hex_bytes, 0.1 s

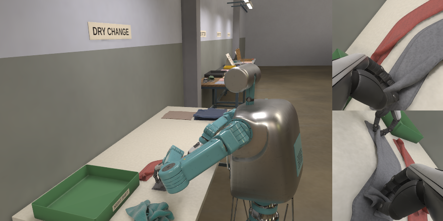R 139 720 1394, 0 100 0, -98 0 -20, 12, tips 16 34 124, 22 62 126, 4 61 126. L -51 720 1212, 0 100 0, 76 0 -66, 13, tips 16 -33 124, 21 -60 126, 3 -61 125. Base. Camera 1539, -1 26 96, 100 5 0

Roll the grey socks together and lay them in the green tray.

8017EE8018008008007287FA7EE7FC7E88297F08038337F27FD7FF8058048007F27328008008007FB7CA7EF8067BD7EF800800800
